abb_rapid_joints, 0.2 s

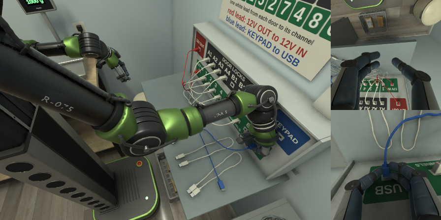R joints -2 22 69 -37 -83 -83, 643 -254 96, 18 7 -98, -3 100 7, 11, tips 0 -14 145, 12 14 146, -12 14 147. L joints -10 -51 139 -42 -71 -76, 252 259 165, 37 -8 -93, 21 98 0, 24, tips 0 21 146, 12 -20 146, -12 -20 146. Torso joints 822. Base. Camera 267 -428 657, 16 62 -76, 95 -30 -5
T_ROB_R: MoveAbsJ [-2.3,22.4,68.5,-36.6,-82.9,-83.4], vmax, fine, tool0;
T_ROB_R: g_MoveTo 10.8;
T_ROB_R: Set_thumb [0.0,-14.0,145.1];
T_ROB_R: Set_index [11.5,14.2,146.0];
T_ROB_R: Set_middle [-11.5,13.5,146.6];
T_ROB_L: MoveAbsJ [-10.4,-50.5,139.4,-42.1,-71.4,-75.9], vmax, fine, tool0;
T_ROB_L: g_MoveTo 24.4;
T_ROB_L: Set_thumb [0.0,21.2,145.7];
T_ROB_L: Set_index [11.5,-20.5,146.4];
T_ROB_L: Set_middle [-11.5,-20.1,146.4];
Set_torso [822.0];
Set_base [0.0,0.0,0.0];

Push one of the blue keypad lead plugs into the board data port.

T_ROB_R: MoveAbsJ [-2.3,22.7,68.2,-36.6,-82.7,-83.3], vmax, fine, tool0;
T_ROB_R: g_MoveTo 0.0;
T_ROB_R: Set_thumb [0.0,1.9,138.1];
T_ROB_R: Set_index [11.5,1.3,141.0];
T_ROB_R: Set_middle [-11.5,0.0,141.1];
T_ROB_L: MoveAbsJ [-10.4,-50.4,139.3,-42.1,-71.4,-76.0], vmax, fine, tool0;
T_ROB_L: g_MoveTo 24.1;
T_ROB_L: Set_index [11.5,-20.3,146.3];
T_ROB_L: Set_middle [-11.5,-20.0,146.5];
